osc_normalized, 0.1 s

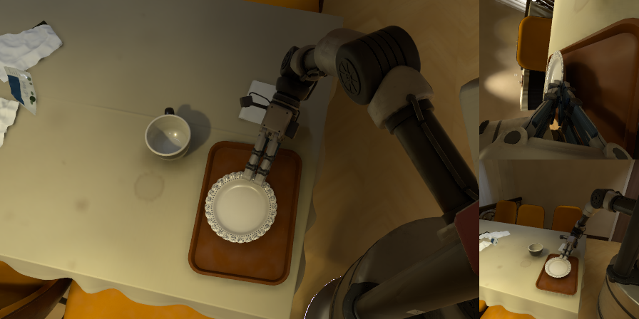R 239 385 822, -88 20 -42, 41 -9 -91, 4. Camera -139 312 1813, 38 11 -92, 22 -97 -2

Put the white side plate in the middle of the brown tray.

[0.006, -0.011, -0.046, 0.001, -0.004, 0.004, 1.00]
